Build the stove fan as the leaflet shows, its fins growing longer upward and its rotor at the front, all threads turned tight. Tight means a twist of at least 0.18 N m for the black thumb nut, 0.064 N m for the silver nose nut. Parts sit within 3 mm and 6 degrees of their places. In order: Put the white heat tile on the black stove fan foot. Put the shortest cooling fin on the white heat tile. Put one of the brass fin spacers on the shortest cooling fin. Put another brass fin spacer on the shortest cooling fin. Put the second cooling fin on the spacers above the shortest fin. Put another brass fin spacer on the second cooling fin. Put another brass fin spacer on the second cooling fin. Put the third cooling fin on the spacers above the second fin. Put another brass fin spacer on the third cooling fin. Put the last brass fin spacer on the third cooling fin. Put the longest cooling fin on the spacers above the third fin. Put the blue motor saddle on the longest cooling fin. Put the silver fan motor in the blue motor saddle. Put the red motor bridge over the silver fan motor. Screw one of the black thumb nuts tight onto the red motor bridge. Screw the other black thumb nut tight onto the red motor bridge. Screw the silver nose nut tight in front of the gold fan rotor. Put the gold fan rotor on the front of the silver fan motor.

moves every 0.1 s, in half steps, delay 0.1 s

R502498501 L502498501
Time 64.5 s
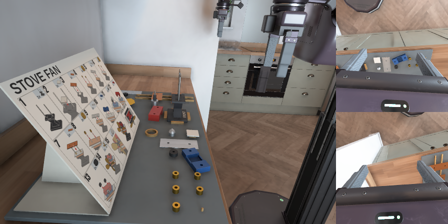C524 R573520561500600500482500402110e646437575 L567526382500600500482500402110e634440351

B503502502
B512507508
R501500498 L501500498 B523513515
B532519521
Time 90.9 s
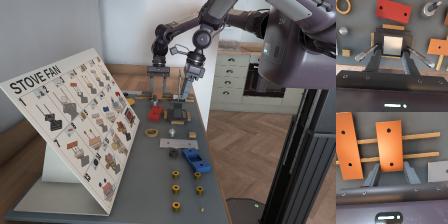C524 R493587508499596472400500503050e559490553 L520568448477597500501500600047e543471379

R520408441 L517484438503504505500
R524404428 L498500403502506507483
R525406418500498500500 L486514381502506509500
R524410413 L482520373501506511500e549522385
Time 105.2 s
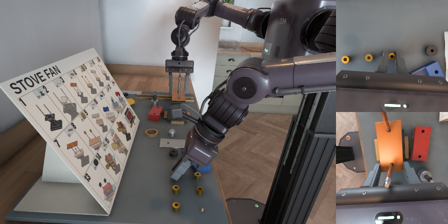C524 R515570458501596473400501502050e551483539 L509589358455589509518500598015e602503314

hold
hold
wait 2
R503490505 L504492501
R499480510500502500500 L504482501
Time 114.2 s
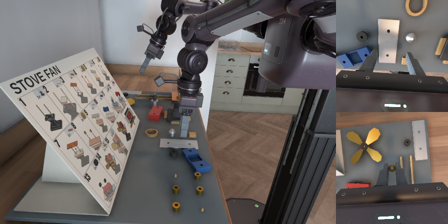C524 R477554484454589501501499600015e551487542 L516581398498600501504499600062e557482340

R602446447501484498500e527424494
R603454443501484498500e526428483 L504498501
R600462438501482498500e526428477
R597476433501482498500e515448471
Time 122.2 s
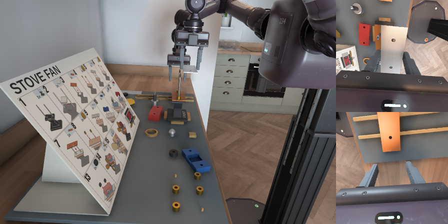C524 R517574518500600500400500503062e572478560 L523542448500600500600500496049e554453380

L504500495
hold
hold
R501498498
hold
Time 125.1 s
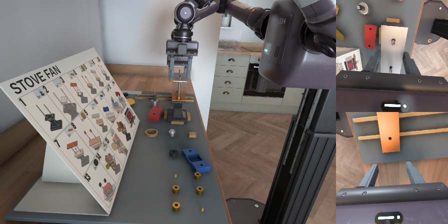C524 R517574517500600500400500503062e572478560 L515551448500600500600500496049e550458384

L502544499
L502542499
L503538497
L503526497
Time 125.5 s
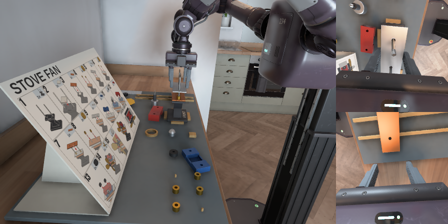C524 R517574518500600500400500503062e572478560 L515561448500600500600500496049e547463385

L502512499500500500514
L502504499
hold
L503498497
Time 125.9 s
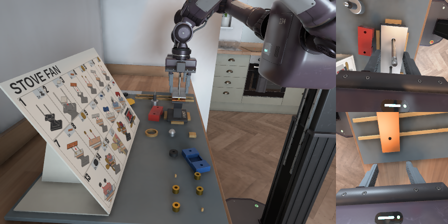C524 R517574517500600500400500503062e572478560 L515565448501600500600499496049e546465385

hold
hold
hold
hold
L503488497
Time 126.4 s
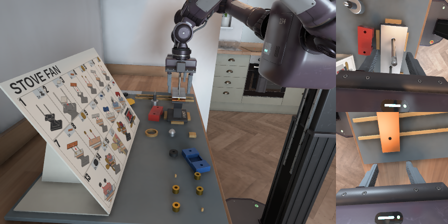C524 R517574517500600500400500503062e572478560 L515565448501600500600499496063e546465385

L503480490502498501500
L506478466506496502500
L508480438510494503467
L511490407513490504500
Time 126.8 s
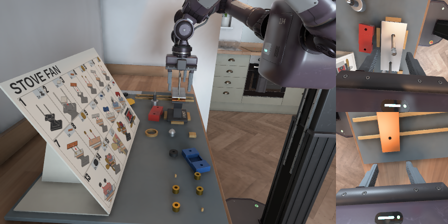C524 R517574518500600500400500503062e572478560 L515562445500600502600500498063e547463380

L514502385515486505500
L516510379515486505500e556518371
L516514384515486505500e564540373
L516518386518486503500e574570368
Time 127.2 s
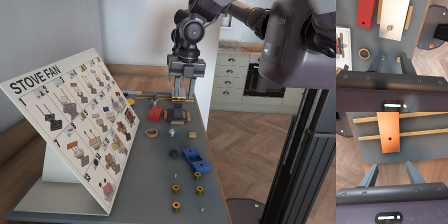C524 R517573517500600500400500503062e572478560 L517562422496599513600503507030e557465353

L516524384518486503500e585590377
L515526381516486503500e593598399
L515530381516486501500e602596418
L514532383516486501500e603582441
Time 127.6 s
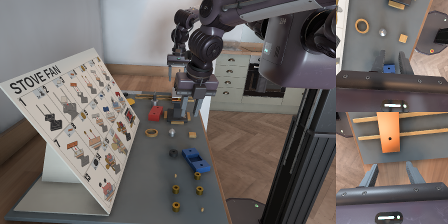C524 R517574517500600500400500503062e572478560 L520567396491596525598504518030e576484325

L513534387516486503500
L514538391516488501500
L514538398516488501500
L512532420512490502500
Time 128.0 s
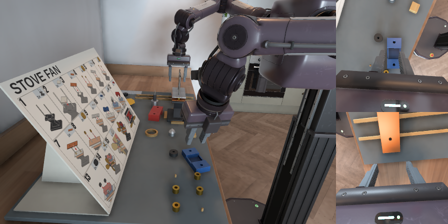C524 R517573517500600500400500503062e572478560 L523575371487592537596502528030e599500315

L508520446508494500500
L504508474
hold
hold
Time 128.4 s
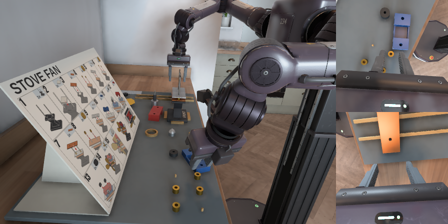C524 R517573517500600500400500503062e572478560 L524580357485589543594500533030e607505314

hold
hold
hold
L501498502
L501498504
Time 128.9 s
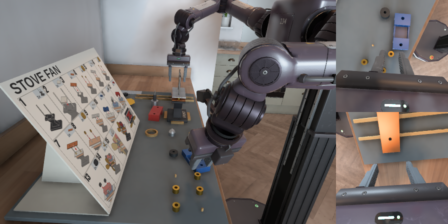C524 R517573517500600500400500503062e572478560 L524580357485589543594500533030e607505314

L501498504
hold
hold
L501508502
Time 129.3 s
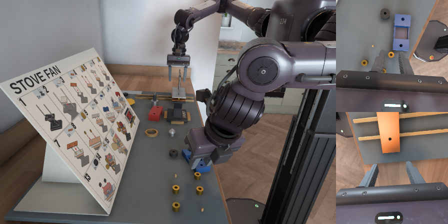C524 R517573517500600500400500503062e572478560 L524580358485589543594500533030e606504314

L501520502
L502532501
L502536501
L500528500
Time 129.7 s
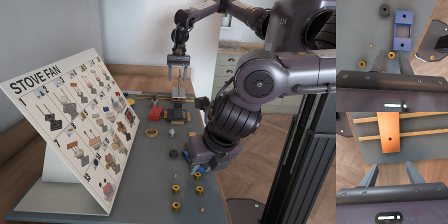C524 R517573517500600500400500503062e572478560 L524586358485589543594500533030e605504314

L502514501
L503504503
L503500503
L502498501
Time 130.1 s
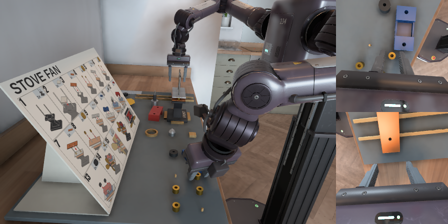C524 R517573517500600500400500503062e572478560 L524589358485589543594500533030e604504314

L502498501500500500470
hold
hold
hold
hold
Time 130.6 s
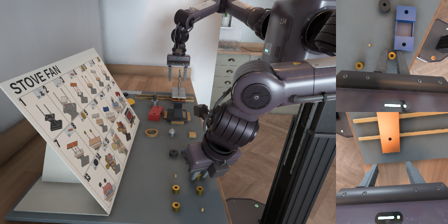C524 R517573517500600500400500503062e572478560 L524589358485589543594500533015e604504314

hold
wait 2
L502490501
L502482501
L502472501
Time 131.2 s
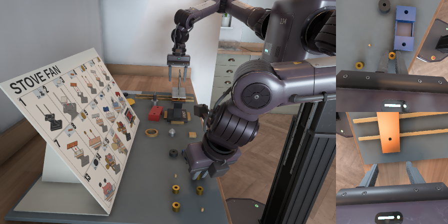C524 R517573517500600500400500503062e572478560 L524588358485589543594500533014e604504314

L503464505500498500500
L501458517500494500500
L500454535498488499500
L495448565496478499500
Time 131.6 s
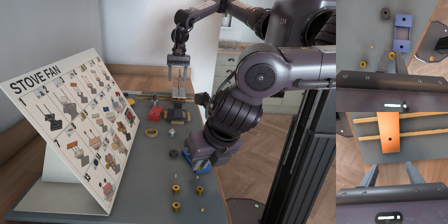C524 R517573517500600500400500503062e572478560 L523581359484589543594500535014e606504314

L493442592497470497500
L493440605497466497500
L493440606498464499500
L492440608500464500500
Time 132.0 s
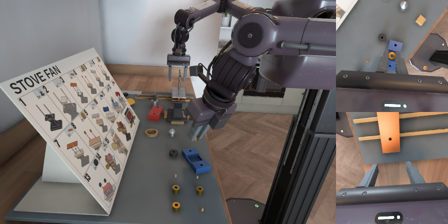C524 R517573517500600500400500503062e572478560 L522571374479590537586499551014e601501315

L493442606500464500500
L493444606500464500500
L492444608502462501500
L492444610501462502500
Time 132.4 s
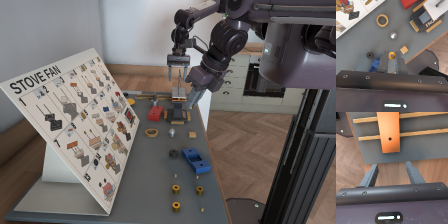C524 R517573517500600500400500503062e572478560 L520558398470591528569500572014e582490320

L494446611501462502500e395420598
L494450611503464503500e411416615
L493456605503466503500e435414625
L496468582503472503500e464428606
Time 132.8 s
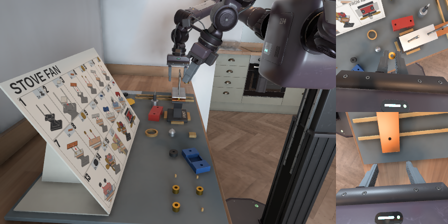C524 R517573517500600500400500503062e572478560 L518545425460590518543501590014e560473342

L500480556503482503500e485448577
L501490525501492502500e495474538
hold
L502500494502498501500
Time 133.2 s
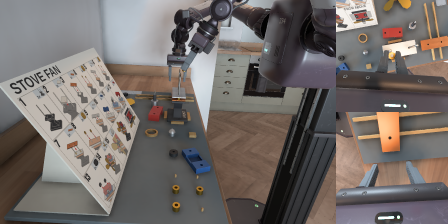C524 R517574518500600500400500503062e572477560 L517540439456589513529500596014e556460359

hold
hold
L504498501
hold
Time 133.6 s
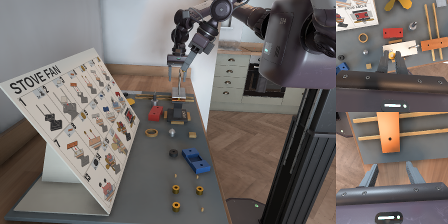C524 R517574517500600500400500503062e572478560 L517540439456589513528500596014e556461359

L503498497
L502498494
hold
hold
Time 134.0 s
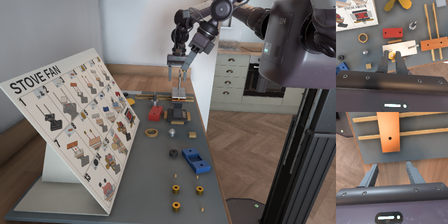C524 R517574518500600500400500503062e572478560 L517540439456589513528500596014e556461359

hold
L491502502
L482506503
L487508502
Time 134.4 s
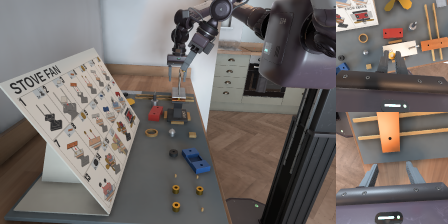C524 R517574517500600500400500503062e572478560 L516540439456589513528500596014e556461359

L496508499
L502510499
L505512497
hold
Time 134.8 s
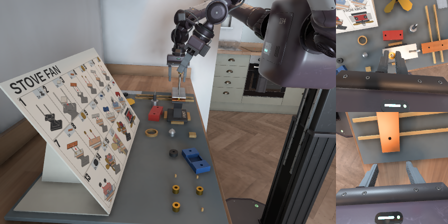C524 R517574517500600500400500503062e572478560 L514543440456589513528500596014e554462360

hold
hold
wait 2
L501500496
hold
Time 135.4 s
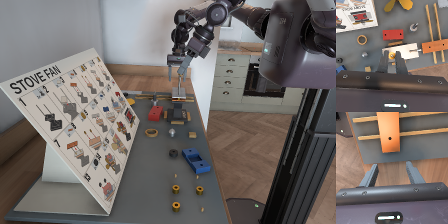C524 R517574517500600500400500503062e572478560 L514544439456589513528500596014e554462360

hold
hold
L502502499
L502506499
L502514499
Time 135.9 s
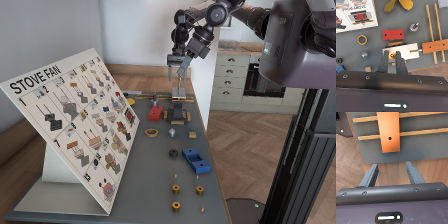C524 R517574517500600500400500503062e572478560 L514544439456589513528500596014e554463360

L502522499
L502530499
L502536499
L502544499
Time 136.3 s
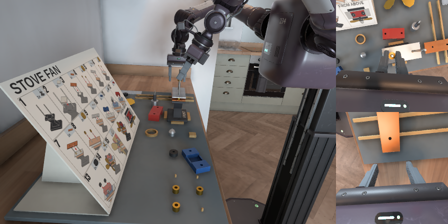C524 R517574517500600500400500503062e572478560 L514549439456589513528500596014e552465361

L503546497e485518508
L503542497e487516509
L503536497
L502524499
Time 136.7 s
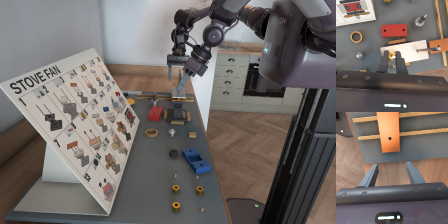C524 R517574517500600500400500503062e572477560 L514559439456589513528500596014e549469362

L502512499500500500513
L502504499
hold
hold
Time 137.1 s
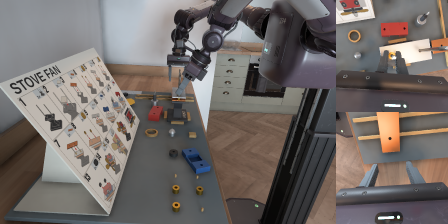C524 R517574517500600500400500503062e572477560 L514563439456589513528500596015e547471363

hold
hold
L510490495
L517482491
L527476481
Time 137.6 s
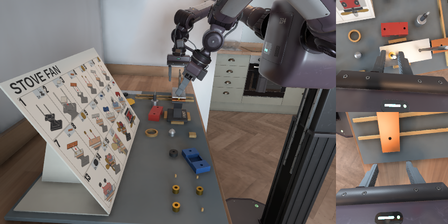C524 R517574517500600500400500503062e572477560 L514563439456589513528500596027e548470363

L530478463
L516490427500498500500
L502508396500496500503e552526403
L493522377e570538392
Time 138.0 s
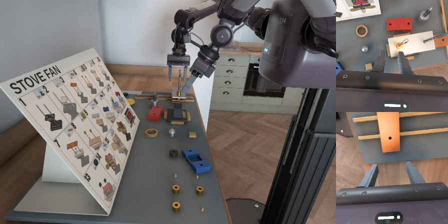C524 R517574518500600500400500503062e572477560 L519558431456589513528500596027e553470353

L489528369500496500500
L489530369
L490532374500496500500e602582412
L489532371498494499500e605584429
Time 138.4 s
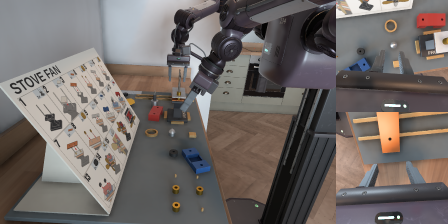C524 R517573517500600500400500503062e572478560 L516564403456589512525500597030e572481328

L489534371
L489534371498496499500
L489534371500494500500
L490534376
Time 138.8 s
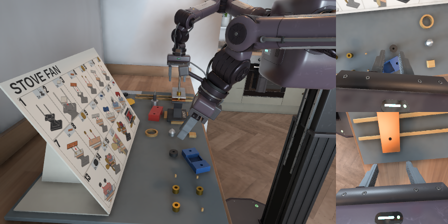C524 R517573517500600500400500503062e572478560 L513572374456589510522500598030e596498316

L490532382498496501500
L492526408
L494516438500498500500
L499506470
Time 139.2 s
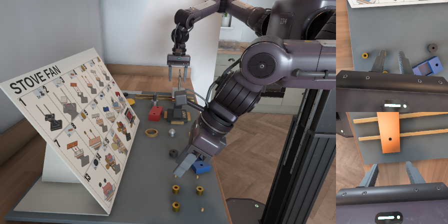C524 R517573517500600500400500503062e572478560 L510579349455589509519500598030e609505314

hold
hold
hold
hold
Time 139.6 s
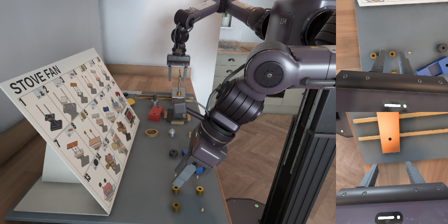C524 R517573517500600500400500503062e572478560 L510581345455589509519499598030e610506314

hold
L501498502
L501498504
L501498504
hold
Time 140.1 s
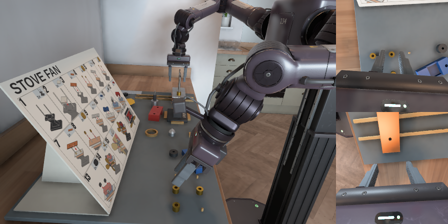C524 R517573517500600500400500503062e572478560 L510580345455589509518500598030e610506314

hold
L502508501
L502520501
L499530502
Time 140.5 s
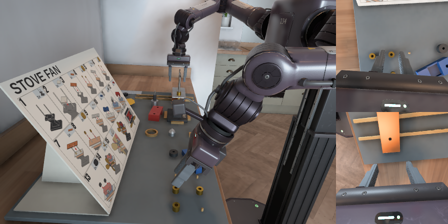C524 R517573517500600500400500503062e572478560 L509582345456589509519500598030e609506314

L499534502
L502526501
L504514501
L504504501
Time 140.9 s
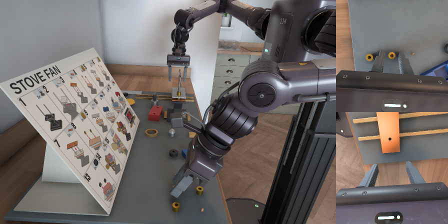C524 R517573517500600500400500503062e572478560 L509589345456589509518500598030e608505314

L502500501
hold
L501498502498500501470
hold
L501498502500500500500
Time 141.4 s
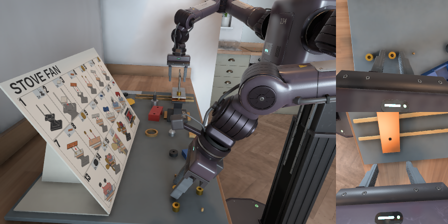C524 R517573517500600500400500503062e572478560 L509589345455589508518500598030e607505314

L502498501
hold
hold
hold
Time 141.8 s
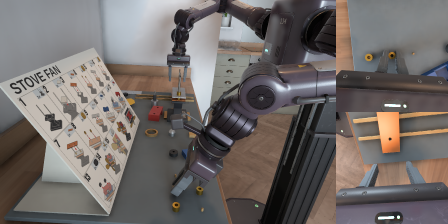C524 R517573517500600500400500503062e572478560 L509589346455589508518500598015e607505314

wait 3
L502490501
L502482501
L501472502
L503464505
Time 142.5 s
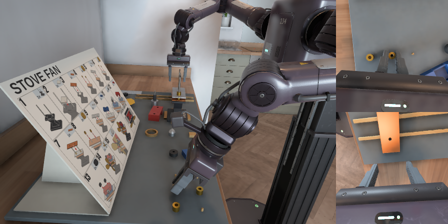C524 R517573517500600500400500503062e572478560 L509587345455589508518500598015e608505314

L505456518
L506450535
L506440562500502500500
L506432590
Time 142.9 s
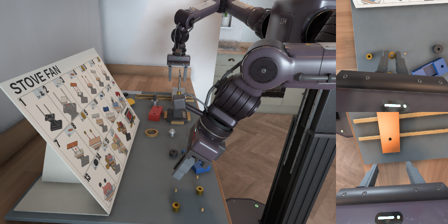C524 R517573517500600500400500503062e572478560 L510578349455589508518500598015e608505314

L507430602500504500500
L508432605
L509436607501504498500
L509438609
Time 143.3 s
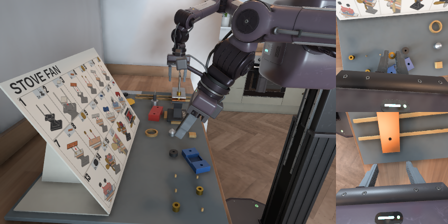C524 R517573517500600500400500503062e572478560 L511563370455589509521500598015e598499315

L509440609500502500500e409436537
L510444612500504500500e413430547
L511448614e412428561
L511452616502504501500e422418577
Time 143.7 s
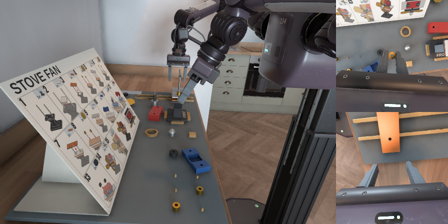C524 R517574517500600500400500503062e572478560 L513550395456589510523501597015e578486323

L510458620e435406591
L510466618500502500500e440416603
L512474621500504500500e440440607
L511482622e446458609
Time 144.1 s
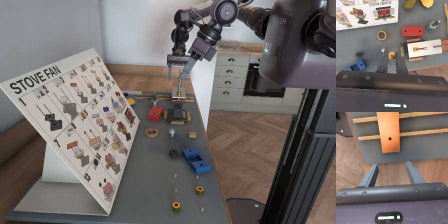C524 R517574517500600500400500503062e572478560 L515542417456589511525500597015e563466343

L510494620502504501500e451472613
L509500614500504500500
L508502590
L509506559502502501500
